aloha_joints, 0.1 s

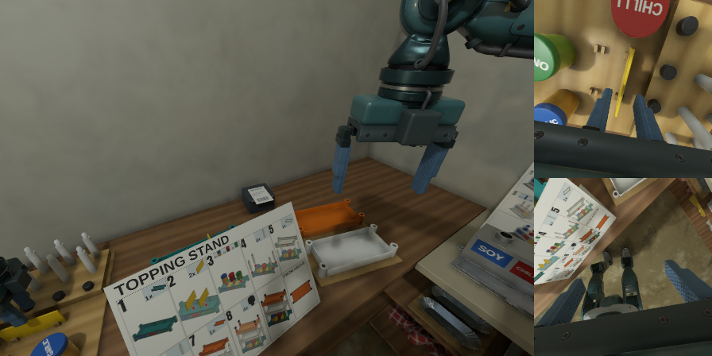R joints 133 41 -102 105 -55 98 -117, 383 -163 1264, 0 0 -100, 0 -100 0, 110. L joints 69 83 -91 81 91 -68 113, 376 570 911, -1 0 -100, 90 44 -1, 30. Torso joints 479. Base. Camera 119 1 1431, 86 1 -51, 1 -100 0
[1.201, 1.454, -1.596, 1.406, 1.590, -1.186, 1.976, 0.28, 2.314, 0.718, -1.779, 1.831, -0.962, 1.714, -2.043, 1.00, 0.479, 0.000, 0.000, 0.000]

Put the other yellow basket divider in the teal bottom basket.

[1.194, 1.451, -1.599, 1.402, 1.590, -1.177, 1.974, 0.28, 2.314, 0.718, -1.779, 1.831, -0.962, 1.714, -2.043, 1.00, 0.479, 0.000, 0.000, 0.000]
